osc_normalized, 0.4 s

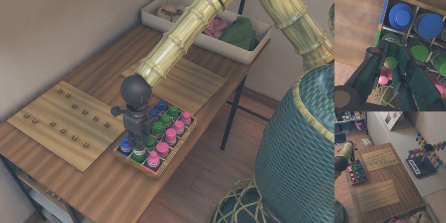R 493 354 935, 0 0 -100, 16 -99 0, 19. Camera 58 753 1726, 42 -53 -74, -76 -65 3

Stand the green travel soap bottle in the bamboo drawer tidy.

[0.005, -0.001, -0.169, 0.000, 0.000, 0.000, 0.73]
